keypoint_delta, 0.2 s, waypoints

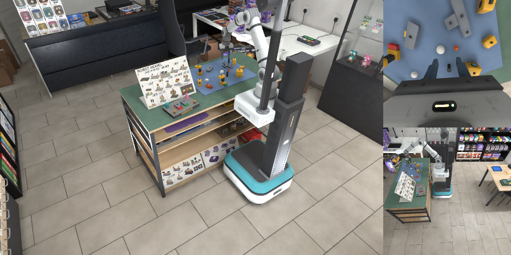R 254 977 2046, 0 100 -1, 99 0 13, 44. Base. Camera 1120, -3 65 76, 100 4 0

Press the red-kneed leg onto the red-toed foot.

R538502552499501506500501499 B500500500
